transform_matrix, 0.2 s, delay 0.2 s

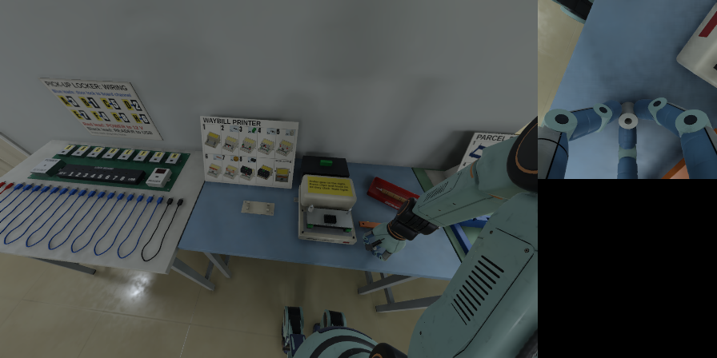R 301 -149 20, 0 0 -100, 100 -1 0, 14, tips 0 -15 147, 13 8 147, -13 8 147. Base. Camera 50 217 692, 63 6 -78, 9 -100 0
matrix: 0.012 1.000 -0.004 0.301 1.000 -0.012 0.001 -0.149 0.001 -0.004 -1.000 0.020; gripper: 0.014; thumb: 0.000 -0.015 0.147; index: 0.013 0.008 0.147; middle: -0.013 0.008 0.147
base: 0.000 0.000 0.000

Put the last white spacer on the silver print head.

matrix: 0.012 1.000 -0.004 0.301 1.000 -0.012 0.001 -0.149 0.001 -0.004 -1.000 0.029; gripper: 0.000; thumb: 0.000 -0.007 0.143; index: 0.003 0.002 0.141; middle: -0.003 0.002 0.141
